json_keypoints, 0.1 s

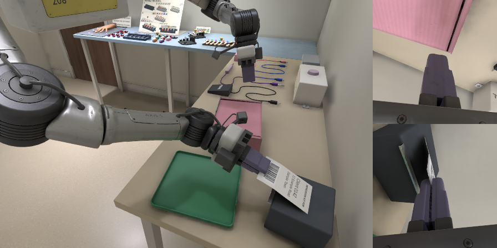R 645 14 115, 96 14 -26, 25 4 97, 0. L 458 317 166, 32 -13 -94, -35 90 -24, 0. Base. Camera 731 -339 464, -53 62 -58, 77 64 -2
{"right": {"points": [530.2, -2.8, 146.0, 642.4, 13.2, 105.3, 647.6, 13.9, 124.9]}, "left": {"points": [419.8, 332.4, 278.4, 454.2, 325.9, 163.2, 461.2, 307.8, 168.0]}, "base": [0.0, 0.0, 0.000]}

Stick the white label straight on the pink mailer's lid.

{"right": {"points": [523.4, -4.4, 169.4, 635.6, 11.5, 128.4, 640.8, 12.2, 147.9]}, "left": {"points": [419.4, 332.1, 278.0, 453.7, 325.6, 162.7, 460.7, 307.3, 167.6]}, "base": [0.2, 0.0, 0.000]}
